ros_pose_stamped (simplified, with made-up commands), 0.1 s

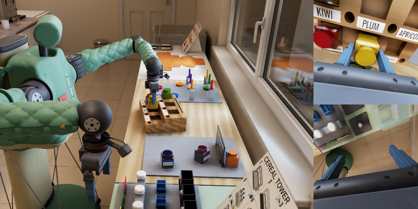R 564 -686 291, 0 0 -100, 0 -100 0, 110. L 544 258 123, 0 0 -100, 33 -94 0, 56. Base. Camera 825 -1336 860, -15 89 -43, 99 17 2
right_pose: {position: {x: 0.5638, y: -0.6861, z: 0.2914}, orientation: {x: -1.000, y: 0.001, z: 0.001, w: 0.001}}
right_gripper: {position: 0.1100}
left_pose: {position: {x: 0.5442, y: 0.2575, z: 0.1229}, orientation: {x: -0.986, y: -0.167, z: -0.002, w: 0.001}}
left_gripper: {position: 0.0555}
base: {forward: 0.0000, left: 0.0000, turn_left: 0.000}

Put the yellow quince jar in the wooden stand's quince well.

right_pose: {position: {x: 0.5642, y: -0.6863, z: 0.2912}, orientation: {x: -1.000, y: 0.001, z: 0.001, w: 0.000}}
left_pose: {position: {x: 0.5438, y: 0.2578, z: 0.1167}, orientation: {x: -0.986, y: -0.167, z: -0.002, w: 0.002}}
left_gripper: {position: 0.0435}
